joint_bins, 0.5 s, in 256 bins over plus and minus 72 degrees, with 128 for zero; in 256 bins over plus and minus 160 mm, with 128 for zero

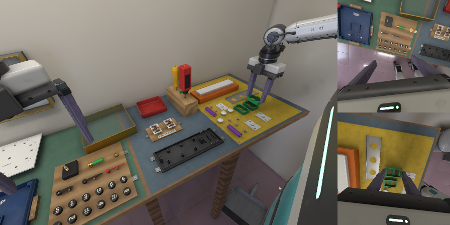R joints 84 100 -99 101 -91 75 -67, 305 -561 60, 0 1 -100, -93 37 0, 60. L joints 108 35 -96 93 -75 93 -122, 478 156 243, 0 0 -100, 0 -100 0, 128. Torso joints 392. Base. Camera 179 126 474, 56 -55 -62, -74 -66 -9

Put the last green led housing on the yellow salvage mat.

126 130 129 117 132 126 114 87 128 128 128 128 128 128 128 255 128 128 128 128
